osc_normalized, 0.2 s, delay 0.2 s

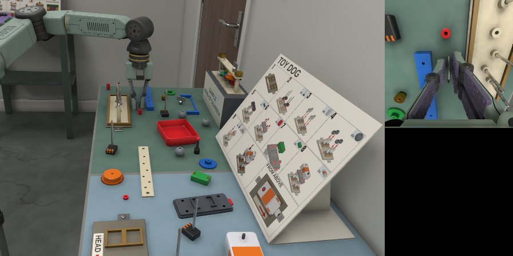R 570 313 18, 1 0 -100, -96 -28 -1, 12. Base. Camera 814 -733 497, -5 89 -46, 99 10 10

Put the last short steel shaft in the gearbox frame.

[0.000, 0.000, 0.002, -0.002, 0.007, 0.000, 1.00, 0.000, 0.000, 0.000]
